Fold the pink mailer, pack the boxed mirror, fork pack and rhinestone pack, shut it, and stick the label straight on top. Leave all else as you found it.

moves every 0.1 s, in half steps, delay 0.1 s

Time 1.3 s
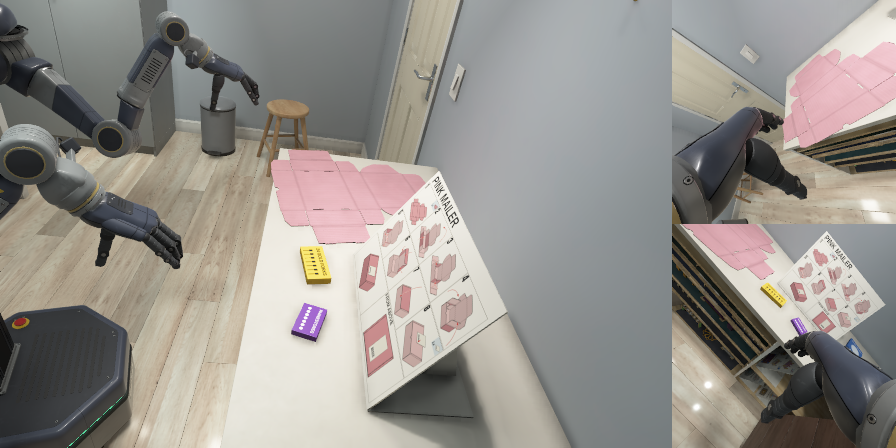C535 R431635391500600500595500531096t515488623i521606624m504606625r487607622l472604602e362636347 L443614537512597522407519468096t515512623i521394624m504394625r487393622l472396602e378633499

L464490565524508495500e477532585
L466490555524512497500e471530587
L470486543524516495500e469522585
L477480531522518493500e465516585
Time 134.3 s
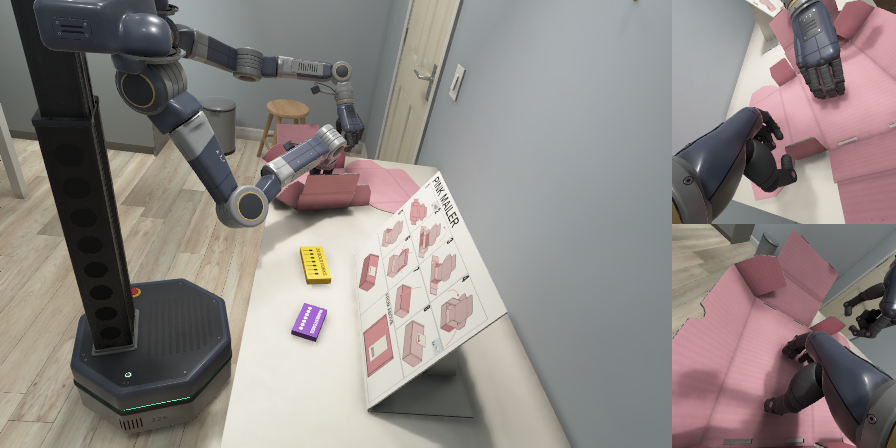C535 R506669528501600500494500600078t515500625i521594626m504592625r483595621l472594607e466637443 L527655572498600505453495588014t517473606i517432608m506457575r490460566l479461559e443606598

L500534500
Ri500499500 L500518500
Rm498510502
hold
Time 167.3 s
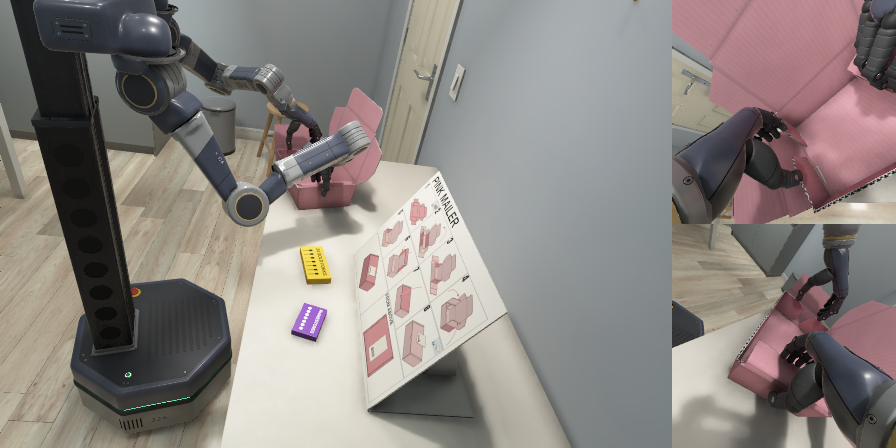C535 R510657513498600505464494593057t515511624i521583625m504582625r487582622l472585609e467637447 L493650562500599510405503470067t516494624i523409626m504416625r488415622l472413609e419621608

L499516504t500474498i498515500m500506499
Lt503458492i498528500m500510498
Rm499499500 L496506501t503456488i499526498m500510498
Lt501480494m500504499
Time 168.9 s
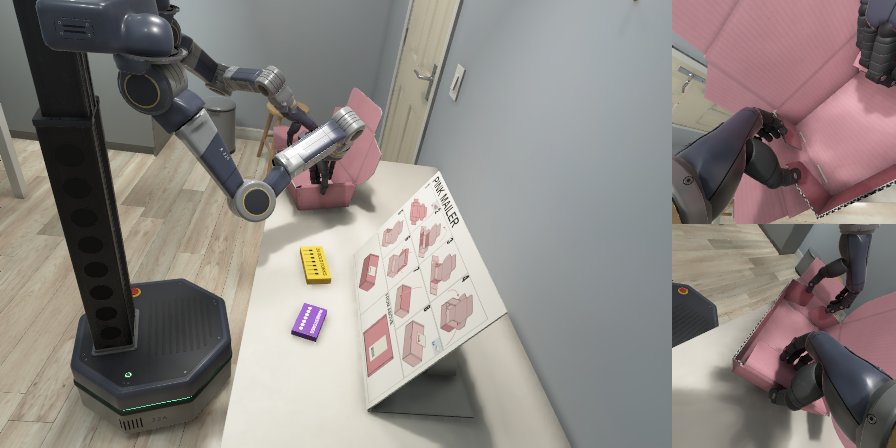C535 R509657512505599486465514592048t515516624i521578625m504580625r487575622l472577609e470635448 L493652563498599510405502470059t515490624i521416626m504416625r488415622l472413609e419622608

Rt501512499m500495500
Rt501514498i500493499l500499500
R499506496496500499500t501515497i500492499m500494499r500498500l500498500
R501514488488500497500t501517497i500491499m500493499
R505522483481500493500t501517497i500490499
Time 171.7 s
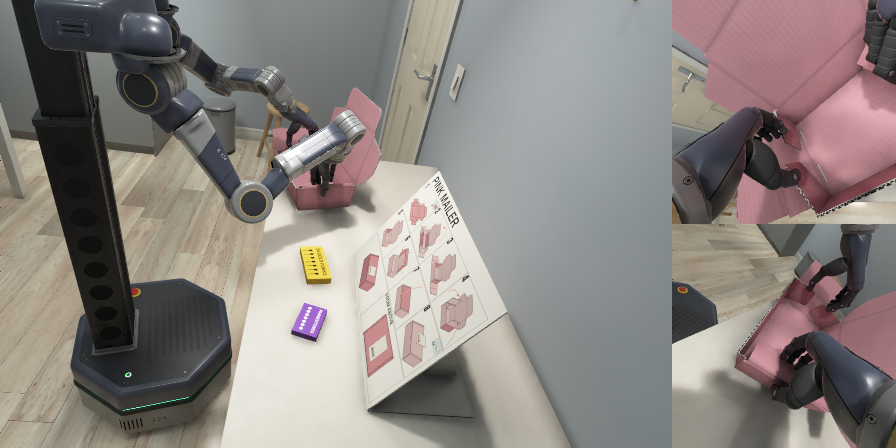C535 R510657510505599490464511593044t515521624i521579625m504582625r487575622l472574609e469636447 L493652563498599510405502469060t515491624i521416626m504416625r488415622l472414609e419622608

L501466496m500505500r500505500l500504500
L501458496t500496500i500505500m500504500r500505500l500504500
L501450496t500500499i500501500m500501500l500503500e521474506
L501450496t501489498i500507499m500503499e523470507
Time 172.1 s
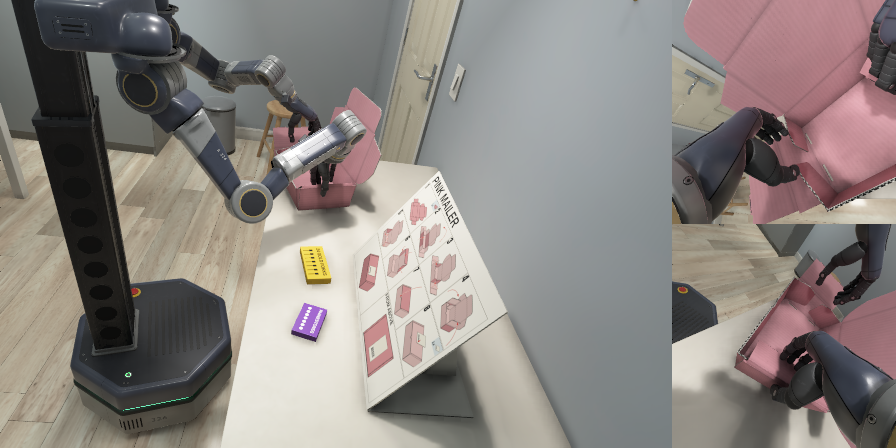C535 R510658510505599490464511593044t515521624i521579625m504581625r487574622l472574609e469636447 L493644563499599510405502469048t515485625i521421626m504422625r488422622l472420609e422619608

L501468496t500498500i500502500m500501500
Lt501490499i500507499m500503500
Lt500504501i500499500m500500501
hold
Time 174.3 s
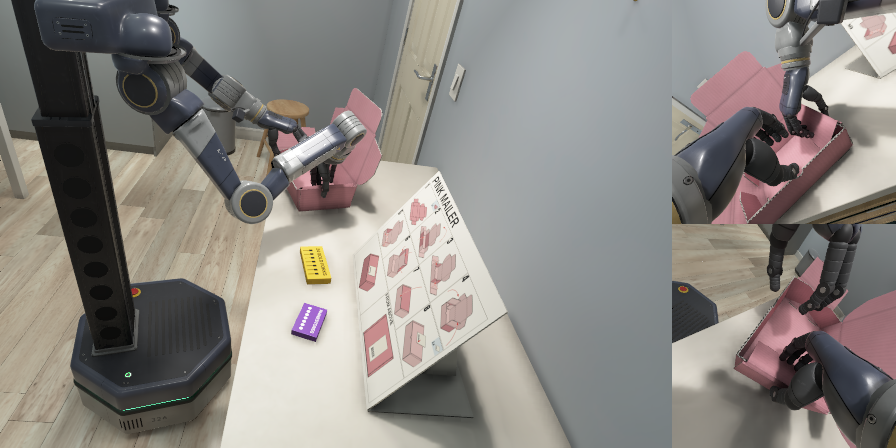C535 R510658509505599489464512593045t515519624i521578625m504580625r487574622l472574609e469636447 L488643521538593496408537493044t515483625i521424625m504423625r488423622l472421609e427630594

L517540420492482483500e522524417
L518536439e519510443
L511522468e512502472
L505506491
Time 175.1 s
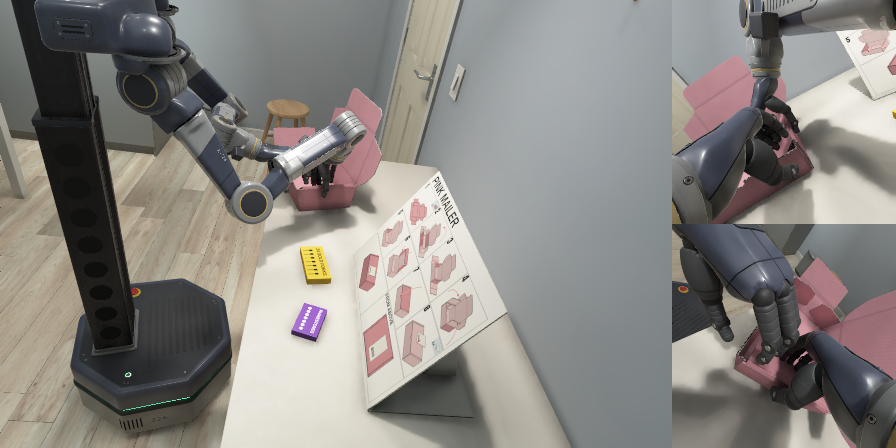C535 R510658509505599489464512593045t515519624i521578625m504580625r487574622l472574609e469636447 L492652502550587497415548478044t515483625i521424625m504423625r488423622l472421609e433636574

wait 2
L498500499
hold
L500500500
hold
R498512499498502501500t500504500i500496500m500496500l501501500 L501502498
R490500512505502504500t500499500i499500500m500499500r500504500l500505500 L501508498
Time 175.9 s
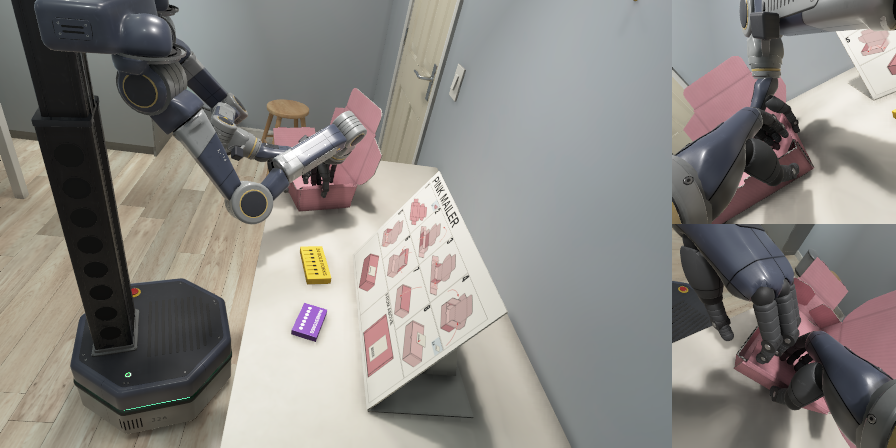C535 R510658509504599490465511593045t515519624i521577625m504579625r487574622l472574609e469636447 L492652502550587497415548478044t515483625i521424625m504423625r488423622l472421609e433636574

R487492515511500505500t500494500i500505500m500503500r500508500l501509500 L500512500
R491490508515500504500t500493500i500507500m500505500r500509500l500511500 L498510501
R495492503515500504500t501494500i500506500 L496512501
R498496499513500506500m500503500r500503500 L498514499500500500500
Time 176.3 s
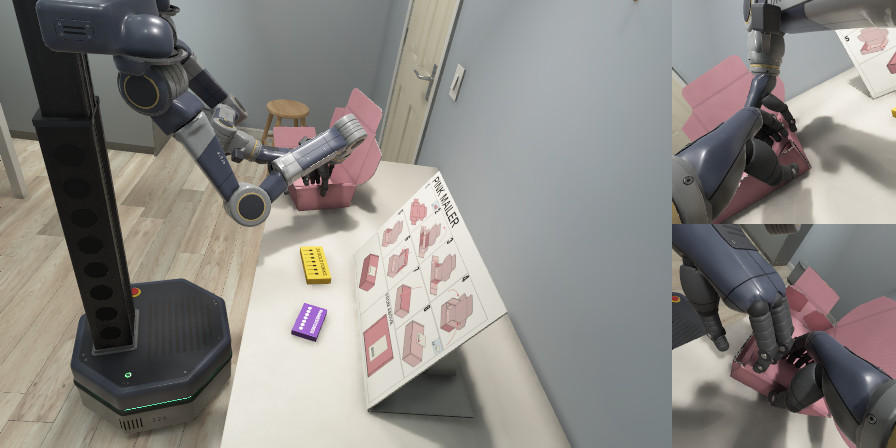C535 R509656511500600500465500594058t515510624i521583625m504583625r487583622l472586609e467638447 L492654502551586497416549478045t515483625i521422625m504423625r488423622l472421609e432637575

R501498498509500505500i500501500 L500518500
R501500498506500502500t500501500 L501520502i500503500
L501522502i500504500
Rm500499500 L501522502i500505500m500501500
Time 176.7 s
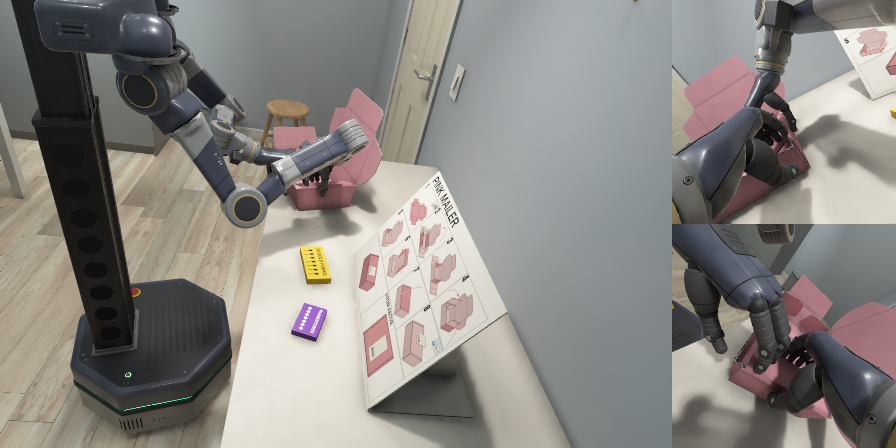C535 R509656511499600505465495593060t515509624i521584625m504584625r487584622l472586609e466638447 L492654502553585496417551478047t515483625i521420625m504423625r488423622l472421609e431637575

L501524502i500506500
Li500507500
Li499508500m500502500
Li499509500
Rt500502500
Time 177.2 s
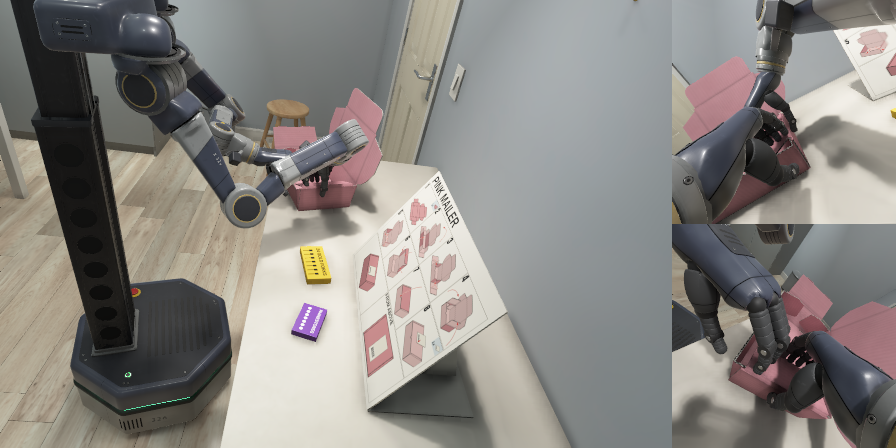C535 R509656511498600505465495593059t515509624i521584625m504584625r487584622l472586609e466638447 L492654502554584496417552478047t515483625i522420625m504423625r488423622l472421609e431637575

Li499510500m500502500
Li499511500
R501500502 Lm500502500
Li498512500m500502500
Rt499503500 Li498512499m500502500
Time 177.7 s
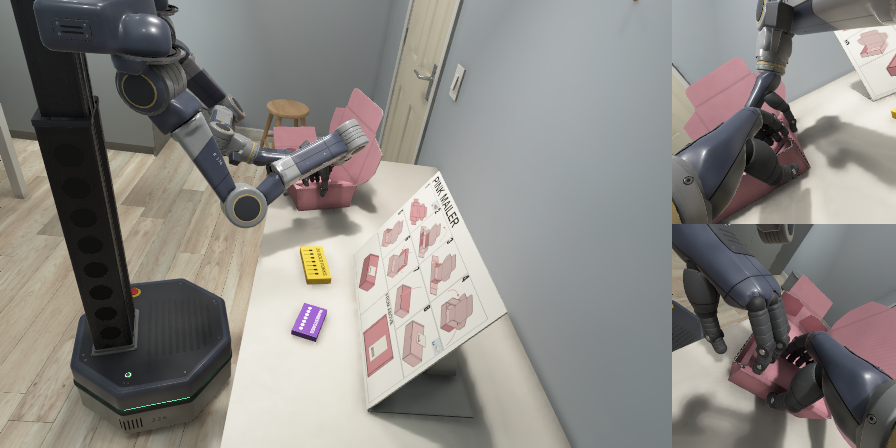C535 R509656512498600505465495593059t516509624i521584625m504584625r487584622l472586609e466638447 L492654502554584496417552478046t515483625i522421626m504424626r488423622l472421609e431637575

Rt499503500 Li498513499
Li499513498
hold
Rt499501500i500496500m500496500r500496500l500496500 Li499513498
R506502493496500499500i500495500m500495500r500495500 Li499513498
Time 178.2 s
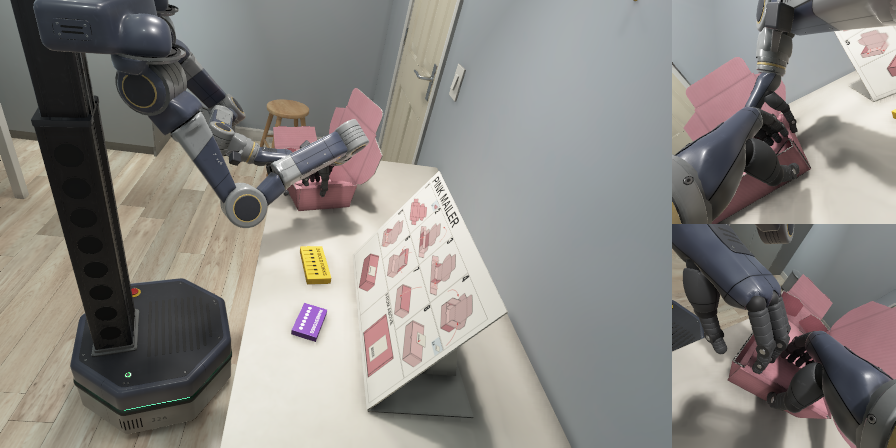C535 R509656512498600505465495593059t515510624i521583625m504583625r487584622l472586609e466638447 L492654502554584496417552478045t515483625i521422626m504425625r488423622l472421609e431637575

R510502488492502498500t499500500i500495500m500495500r500495500l500496500 Li499514498m501500500
R509502490t500508500i500497500m500498500r500497500l500497500
R504502495498500499500t502524497i500490499m500493499r500496500l500496500 L501518504m500499500
Rt501516498i500493499m500495499r500497500l500496500 L497490516i499515498
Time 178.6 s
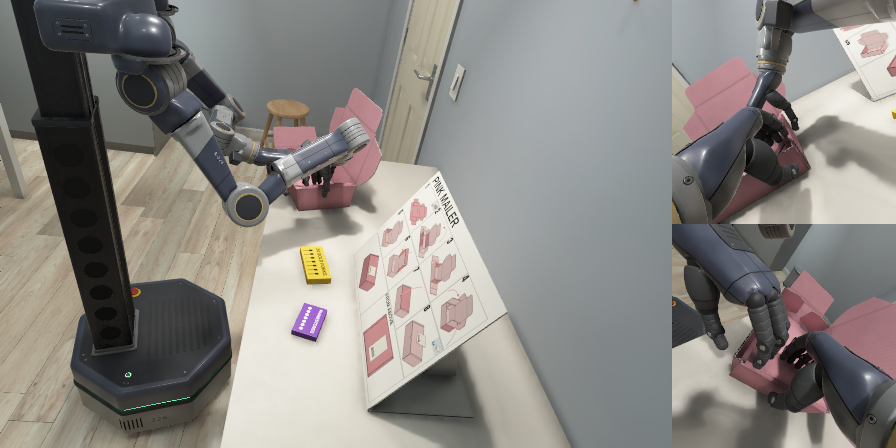C535 R510656510499600502465498594052t515514625i521579626m504582626r487578622l472581609e467637447 L492654502554584496417552478045t515483625i521422626m504425625r488423622l472421609e431637575

Rt501507499m500494499r500497500l500497500 L495460532502500509500e505486524
Rt500501500i500496500r500496500l500495500 L489448553501506504500m500499500e491484552
R498500501r500496500 L482458568502514501500i500493501e468484580
L487476567504528499500i501489502e453470605
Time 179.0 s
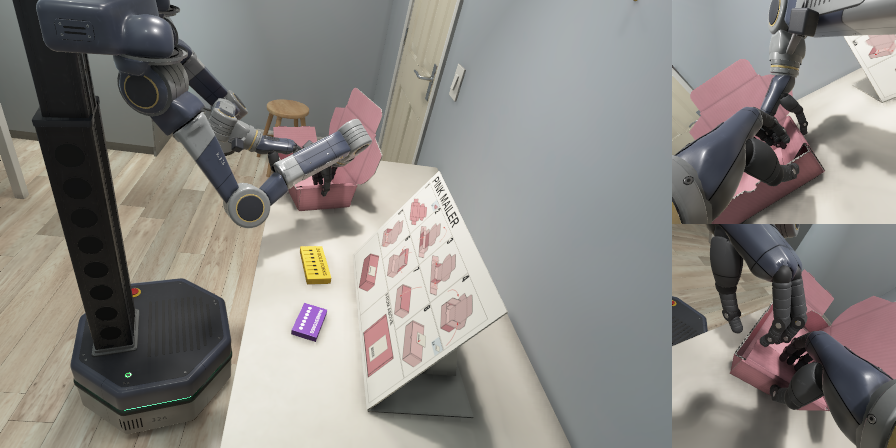C535 R511656510499600502465498594042t516520624i521576625m504579625r487574622l472576609e467638446 L492647509551586496415549480038t515483625i520436624m504424625r488423622l472421609e430635581

Rt500505499i500495499m500496500r500498500l500498500 L495488561506542500500i501489502e445446624
Rr500497500l500498500 L498494558506548500500e440422626
Rl500498500 L498496558504548499500i500498500e439402618
Rt499504500i500498500r500499500 L498496558504550499500
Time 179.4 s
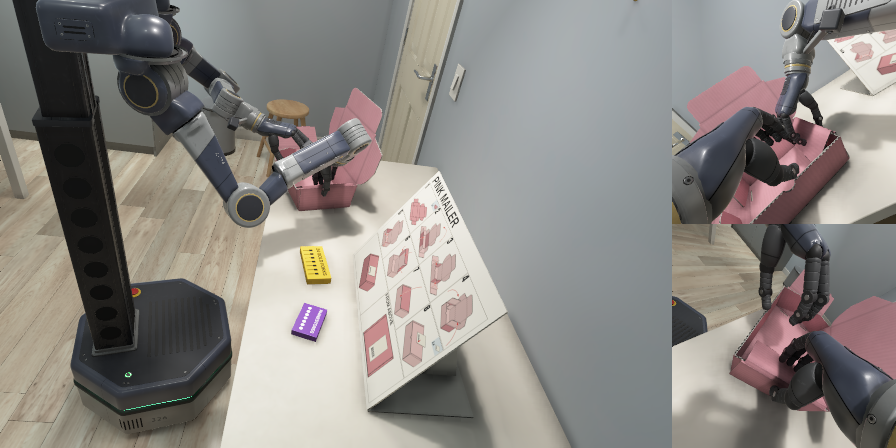C535 R511656510499600502465498594041t515519624i521574625m504577625r487571622l472572609e467637446 L490644524548586484414550511044t515483625i521424626m504424625r488423622l472421609e415619613

Rt499502500i500499500 L500498556506550500500
L502496557506548500500
Rt500501500i500500501m500498500r500499500 L502494557504548499500
L502494557504550499500
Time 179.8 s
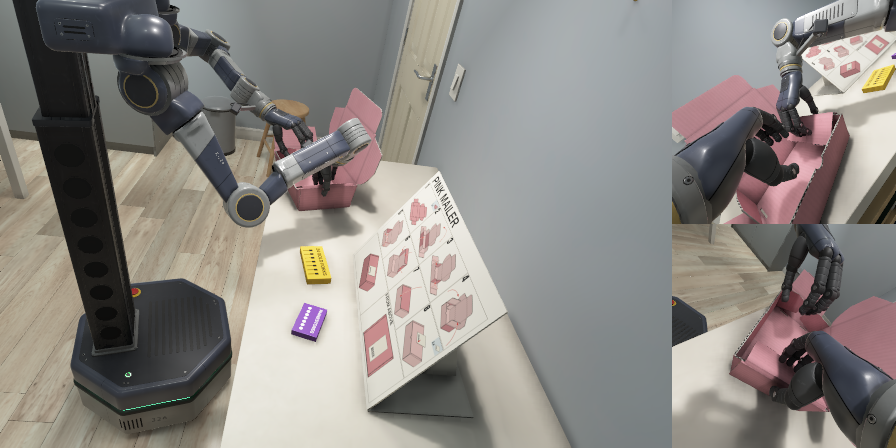C535 R511656510499600502465498594041t515519624i521573625m504576625r487571622l472572609e467638446 L490643534541587473423549540044t515483625i521424626m504424625r488423622l472421609e408598625

Rm500499500 L504494557505550497500
Rt500501500 L505494556505550497500
L502494551506546500500
L500496529504528501500
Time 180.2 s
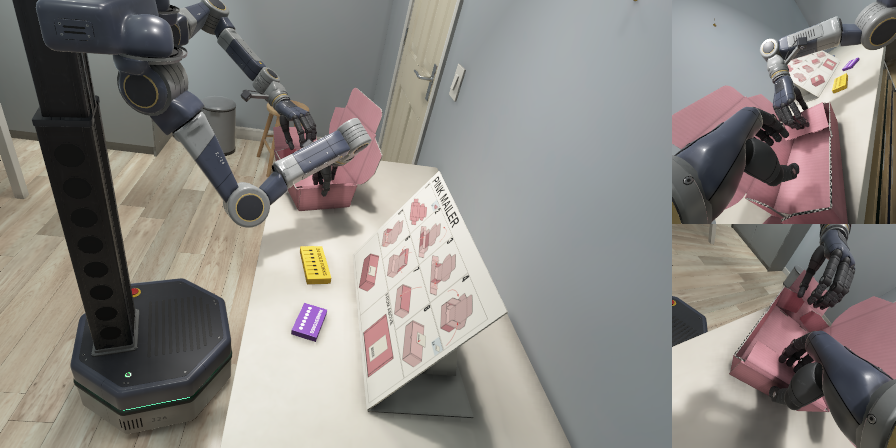C535 R511656510499600502465498594042t515518624i521574626m504576625r487570622l472572609e467638446 L490642547530588463444548567044t515483625i521424626m504424625r488423622l472421609e408575627

Rt499500500 L498498508
L497500497500502500500
Ri500501500
Rt500501500r500499500 Li500499500
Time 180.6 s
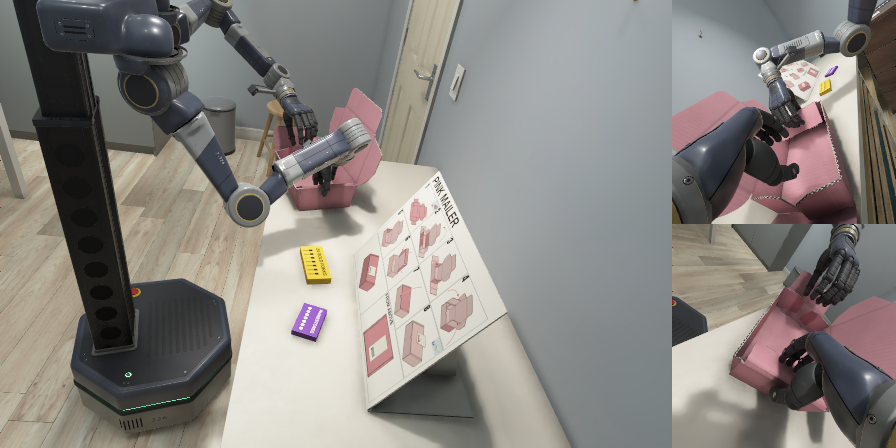C535 R511656510499600502465498594042t515518625i521574626m504576625r487570622l472572609e467638446 L490642551525588460453547575044t515483625i521424626m504424625r488423622l472421609e410571626

Lt515493500i501490500m500495501r500499500
Rm500498500 Lt541472492i502466495m500480503r499488501l499496499
Lt552450477i504449484m500453497r497466498l496488498
Lt536436461i504450476m500440485r496447487l491469488
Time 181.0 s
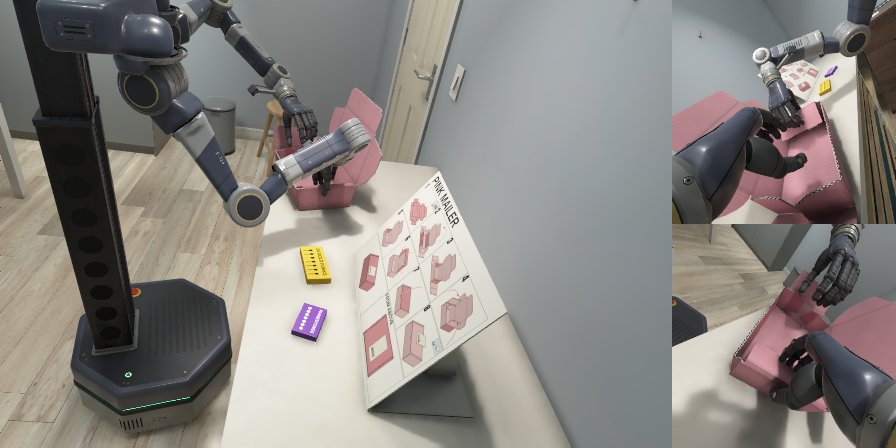C535 R511656510499600502465498594043t515518625i521575626m504576625r487570622l472572609e467638446 L490642551525588460453547575048t555459618i523392621m504401629r487409623l471417609e410571626

Lt504438455i503470481m500452480r496448476l490466482
Rm500499500 Lt487459470l492471480
Lt485479485i501492492m500490491r499486488
Lt492494497i501494494m500492491r499495495l499493493
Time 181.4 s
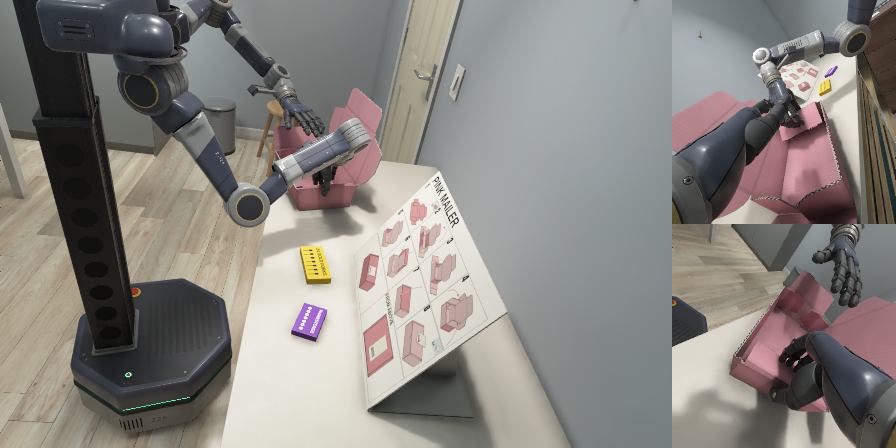C535 R511656510499600502465498594043t515518625i521575626m504576625r487570622l472572609e467638446 L490642551525588460453547575027t562400575i526362602m504354609r483359601l461381590e410571626

L499502504t496498500
R496500499500500500500 L496526528
R496500499502500501500 L491550552m500499499r500499499l500500499
L489560561
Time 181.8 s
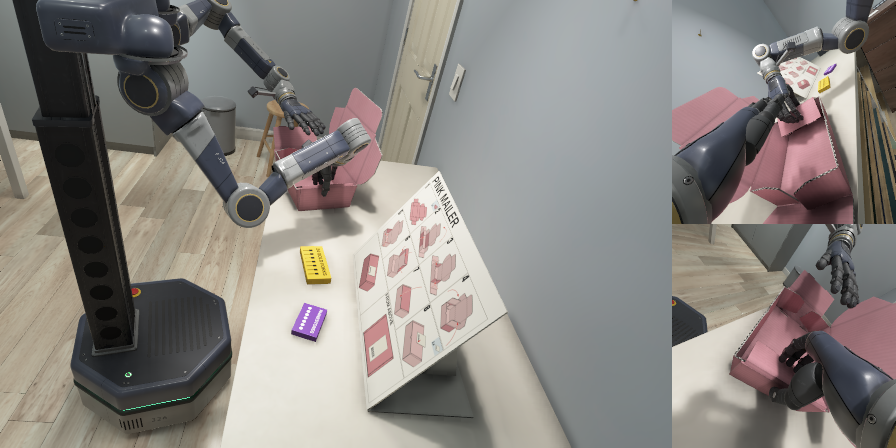C535 R510656510499600502465497594043t515518625i521575626m504576625r487570622l472572609e467638446 L489648557525588460453547575029t556396574i527357597m504347602r482355598l461377586e408575627

R498500501t500501500 L489562561
L493570546t501500500m500499500
L494574529
R499500498 L497554512
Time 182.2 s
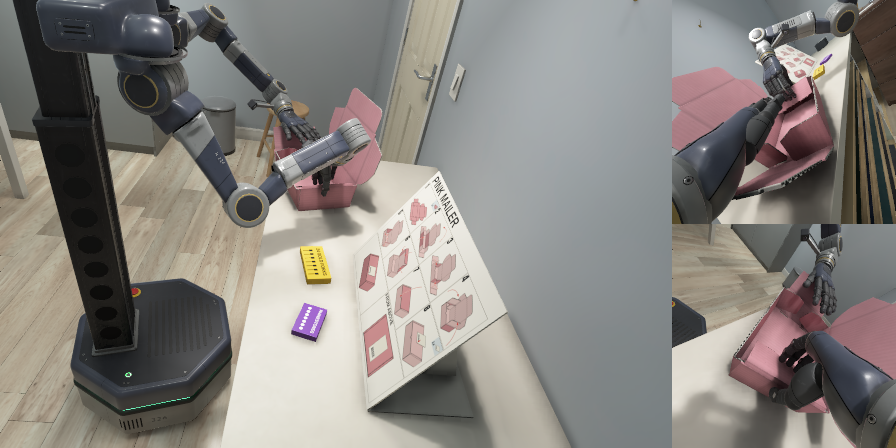C535 R510656510499600503465497594043t515517625i521575626m504575625r487569622l472572609e467638446 L488661567525588460453547575030t557396574i527357597m504346601r482355597l461377585e405583628

L498528499t499500500
L500516494t498499500
L501514490
L501514490t499500500
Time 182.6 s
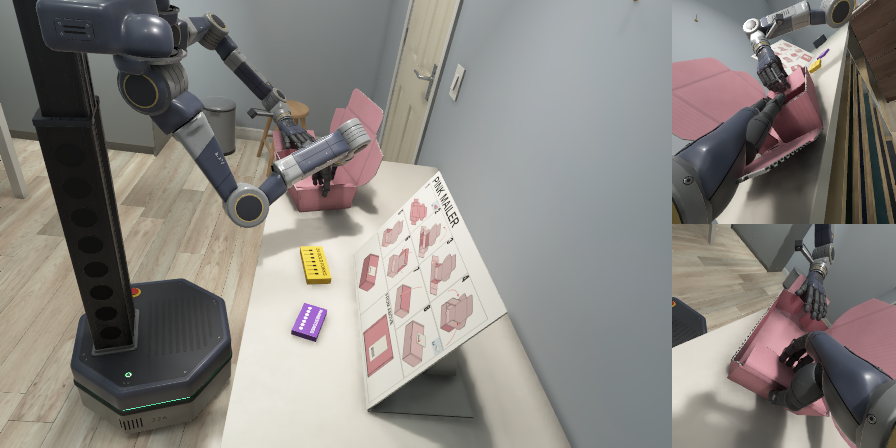C535 R510656510499600502465498594047t514513625i521575626m504575625r487569622l472572609e467638446 L487668568525588460453547575030t557396574i527357597m504346602r482355597l461377585e406589627

L503512488
L503510488
Rt502507499i500499499 L503512488t500500501
Lt499500501l499500501
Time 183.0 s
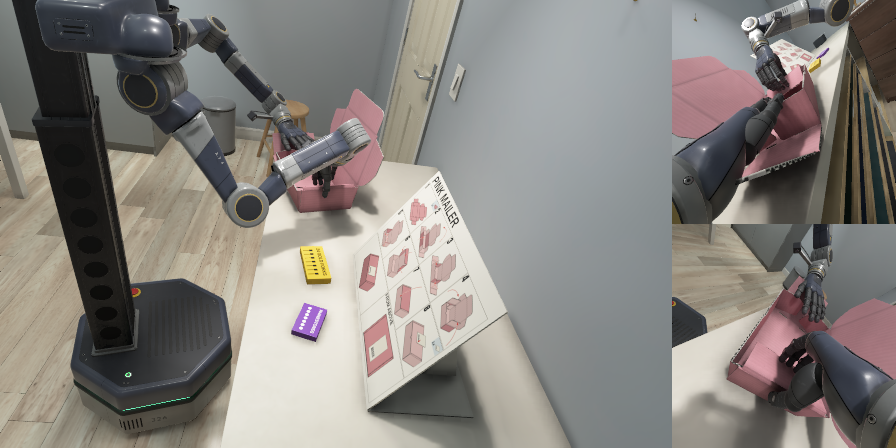C535 R510656510499600502465498594048t514511625i521575626m504575625r487569622l472572609e467638446 L488669567526588460453548574029t555395573i527357597m504346602r482355597l460377584e407591626

Lt499501502l499501502
Rt501507500 Lt501502503
Rt501508500 Ll500501501
Rt501509500i500499500 L500504494t501502503
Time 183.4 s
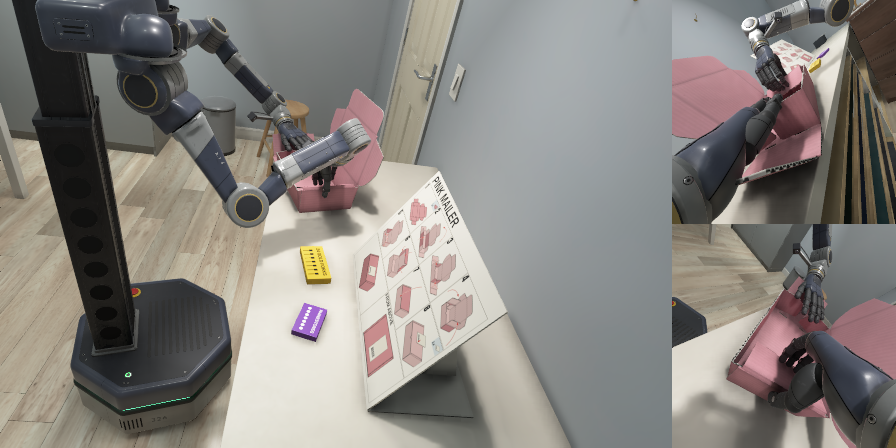C535 R510656510499600502465498594048t514511624i521573625m504575625r487569622l472572609e467638446 L488669567526588460453548574028t554395573i527357597m504346602r482355597l460376583e407592626

R500500494 L497496497509504505500t503503503
R502500486 L496484501516508509500t503503503l500502502
R501500488 L497478495519506512500l500502503
L501478490519502512500l500501502
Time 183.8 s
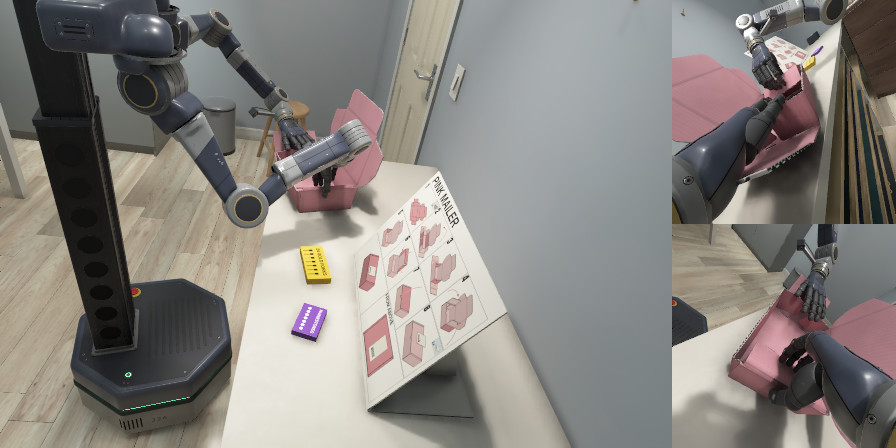C535 R511656508499600503465497594043t515516625i521573625m504576626r487570622l472572609e467638446 L487667567519592467453538580031t556397576i527357597m504346602r482355597l460377585e411582626

Rt500503499 L501484490518500509500t500499499l500501500
Ri500501500 L499496489513500506500l500499498
Rt500502500 L500508494507500504500
L499516498t499499499l500498498
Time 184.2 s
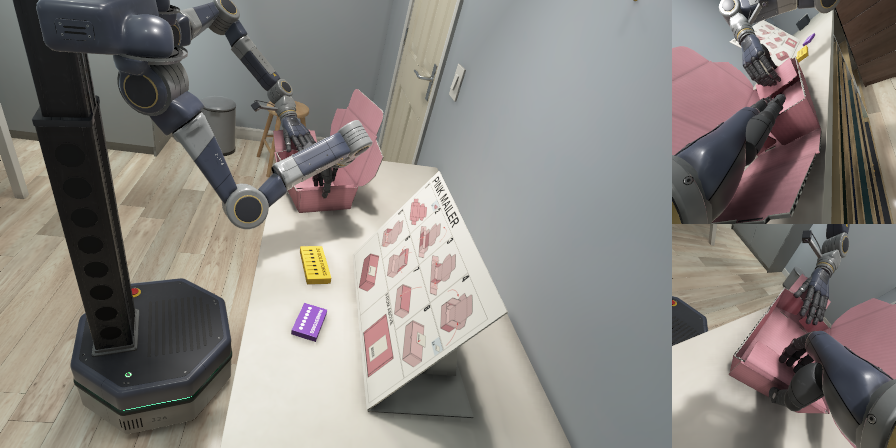C535 R511656508499600503465497594043t515517624i521574625m504576626r487570622l472572609e467638446 L487666566514596476452528583030t556397575i527357597m504346602r482355597l460379587e415575624

L498518499t500500499l500500499
L498516499l499499498
L498518499t500500501
L498520499t500501502
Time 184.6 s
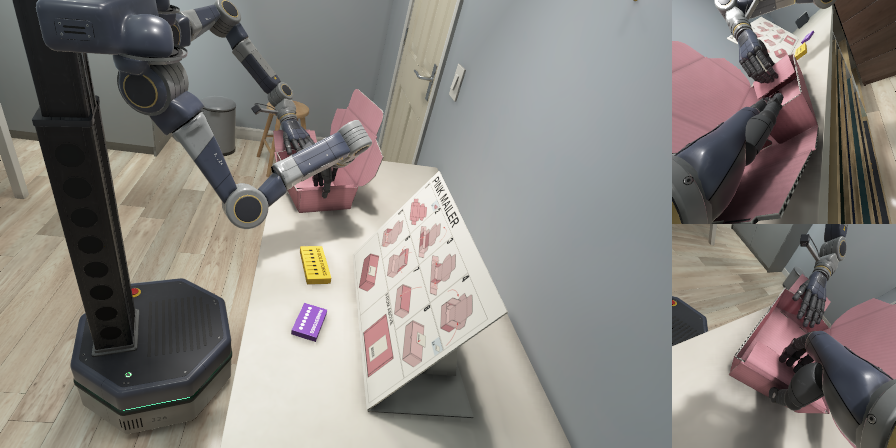C535 R511656508499600503465497594043t515517625i521574625m504576626r487570622l472572609e467638446 L488669566514596475451528582028t554395572i527357597m504346602r482355597l460377585e417577624

Rt500501500 L498520499t499501503
L496520499t502502503
L496518499t504503503
Lt505504504
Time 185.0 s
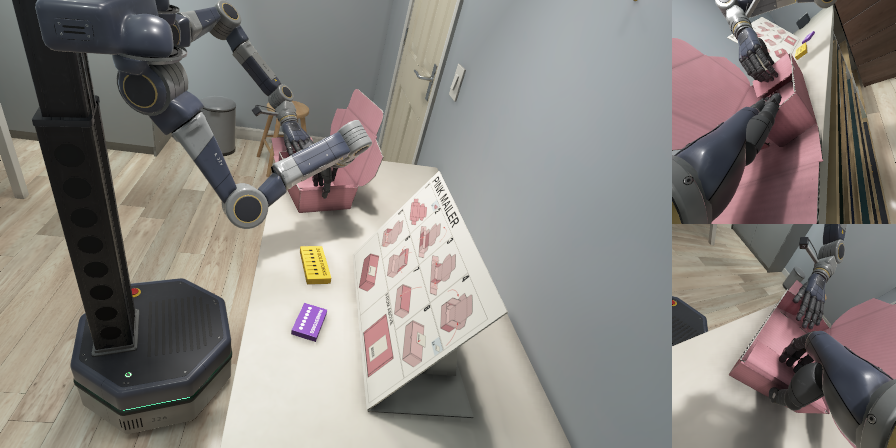C535 R511656508499600503465497594044t515516625i521574625m504576626r487570622l472572609e467638446 L488670566513596474451529582027t552393572i527357597m504346602r482355597l460377584e417579624

Ll500501501
Lt505504505
L494516500504502499500t505505505
L492518500503502505500l500501501
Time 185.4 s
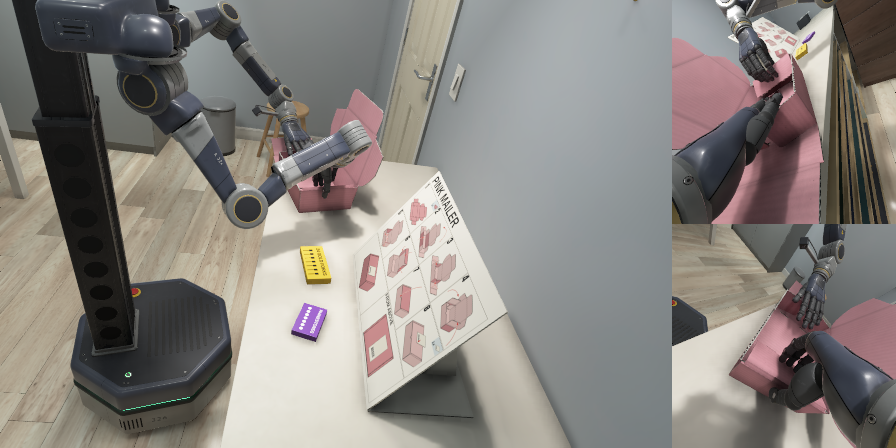C535 R511656508499600503465497594044t515516625i521574625m504576626r487570622l472572609e467638446 L488670566513596474451529582028t555395572i527357597m504346602r482355597l460377585e417579624

L490520497501502513500t500503505l500501502
L487520496499502516500t502504505
L486520498499500516500t505505505
L486518498500502515500t507506505l500501500e514510494
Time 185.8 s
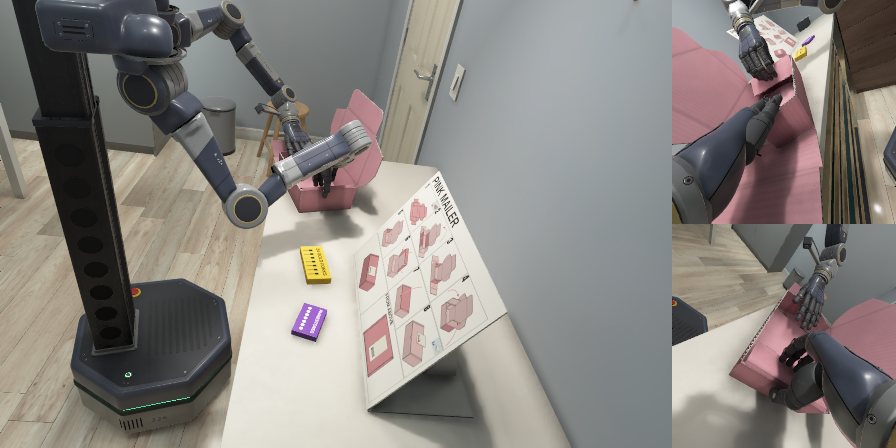C535 R511656508499600503465497594044t515517625i521574625m504576626r487570622l472572609e467638446 L486671565504595471448527581028t552394574i527357597m504346602r482355597l460378586e420578622

L486518498501502511500t508506505l500501501
L488518497503502505500l500500499
L490516497504502501500
Lt504505505l500499499
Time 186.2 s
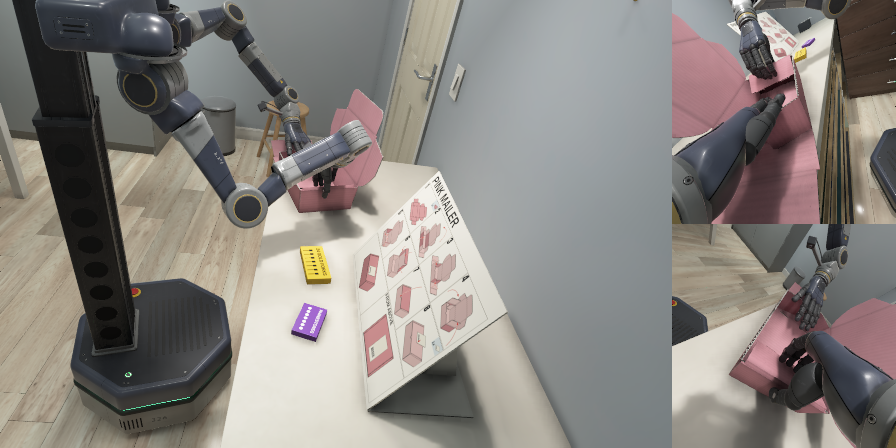C535 R511656508499600503465497594043t515517625i521574625m504576626r487569622l472572609e466637446 L485671565496595468446525580030t557397574i527357597m504346602r482355597l460379586e422578621

L492516500
L494516500506502495500t503505505
L498516501509502484500t502504504
L503514503514502473500
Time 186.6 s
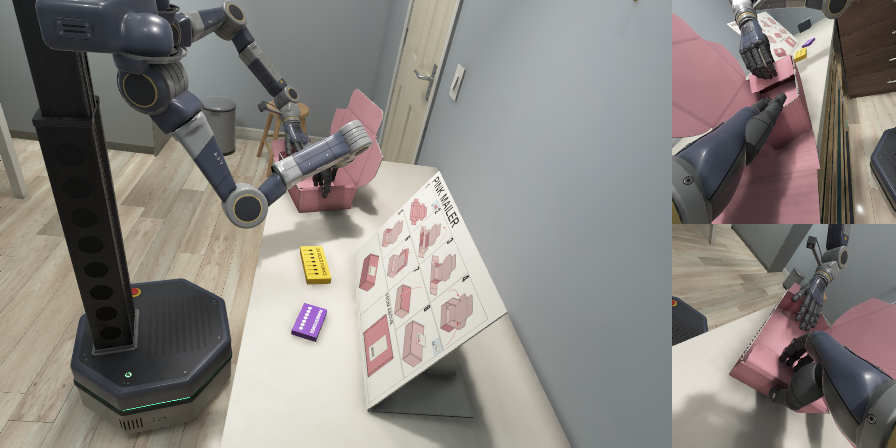C535 R511656508499600503465497594043t515517625i521574625m504576626r487570622l472572609e466638446 L486671565500595469447526581031t558397575i527357597m504346602r482355597l460377585e421578622

L505510504515502469500
L505510504516502467500
R498500499 L504510501509502467500t500503504
L502512499502502471500
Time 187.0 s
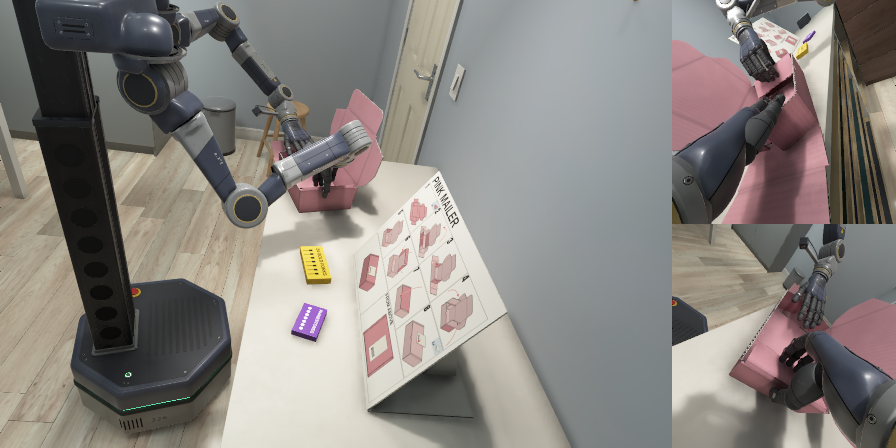C535 R511656508499600503465497594043t515517625i521574625m504576626r487569622l472572609e466638446 L489669566520595475453532582030t555397575i527357597m504346602r482355597l460377585e413582625

L502516494490504476500t504504504
L501520488480506482500t505503504
L502522486477506487500t506504504
L500522485476504489500t504504503
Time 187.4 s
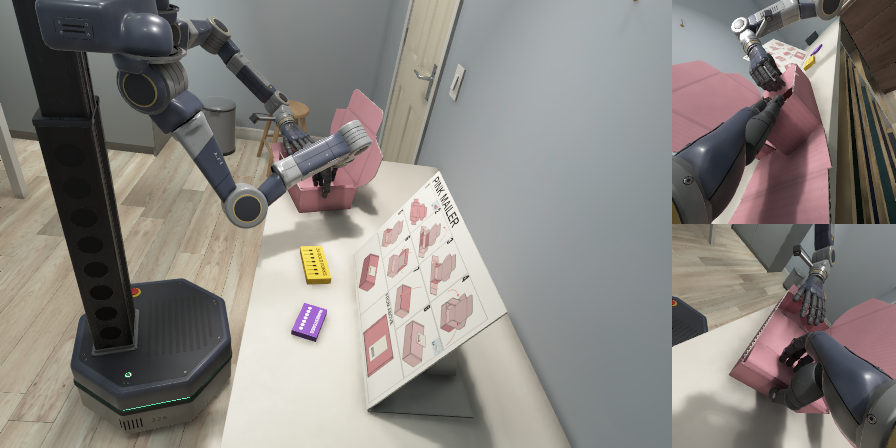C535 R511656508499600503465497594043t515516625i521574625m504576626r487569622l472572609e466638446 L490670564528588462459547578029t554396575i527357597m504346602r482355597l460377586e408592626

L499518489486502492500t505505504
L496516493499502498500t508505503
L492518493500502506500t510505503
L488520492499500512500t510505502
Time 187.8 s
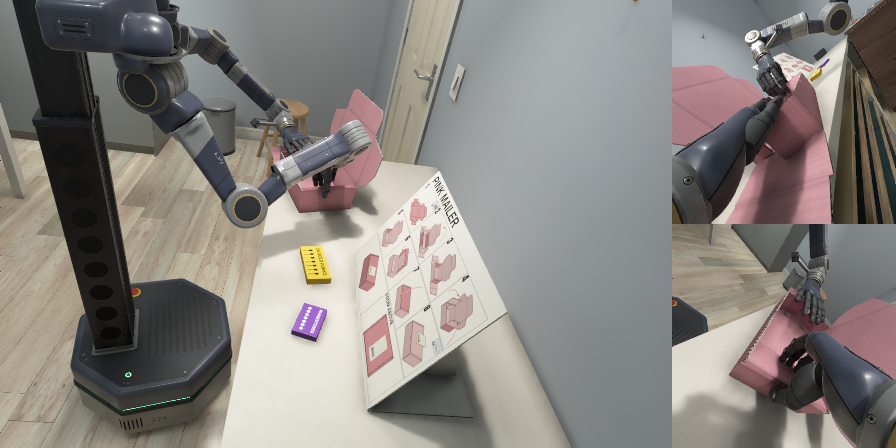C535 R511656508499600503465497594044t515516625i521574625m504576626r487569622l472572609e466638446 L491670562528583452460556573029t553396575i527357597m504346602r482355597l460377586e407600624

L488522492498500514500t508506503
L486522492498502514500t508506504
L487522494499500512500t508505503
L490522497501500511500t506504502
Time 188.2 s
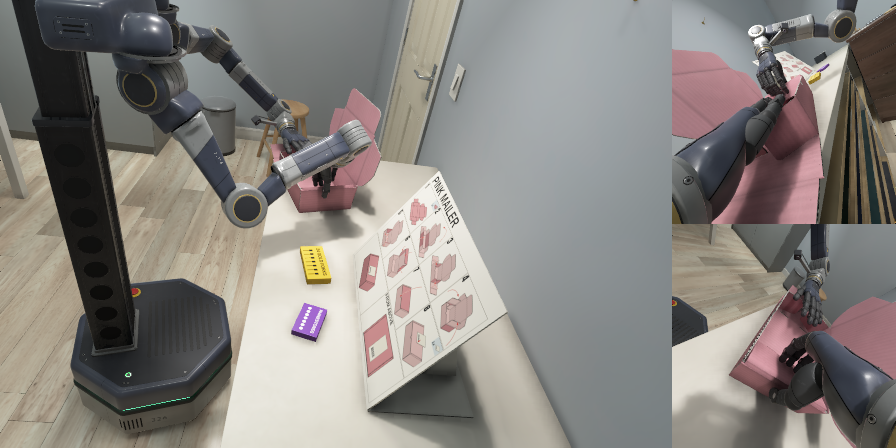C535 R510656508499600503465497594044t515516625i521574625m504576626r487569622l472572609e466638446 L488671561518583448454554570031t557397575i527357597m504346602r482355597l461375583e410598624

L492524498502500509500
Ll497504504
Lt502502502
Lt504503502
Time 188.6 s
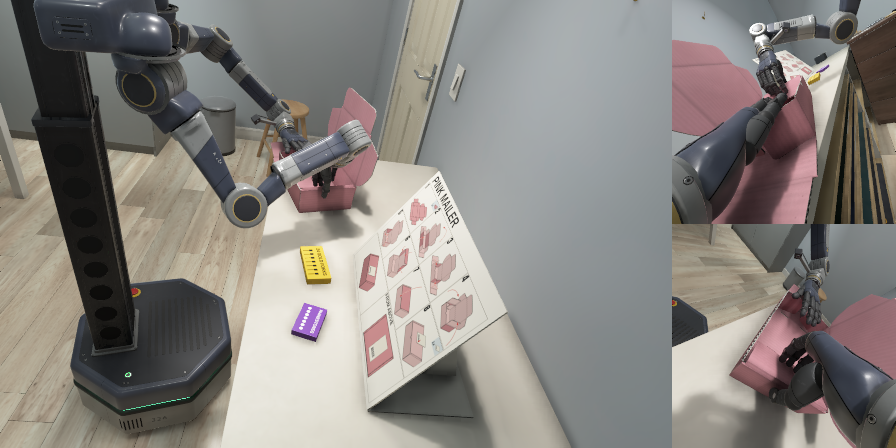C535 R510656508499600503465497594044t515516625i521574625m504575626r487569622l472572609e466637446 L487671561516583447452553570031t560398574i527357597m504346602r482355597l462375582e411598624

Lt503503503l496505506
Lt503503503
Lt501503504l496506506
Ll496505506
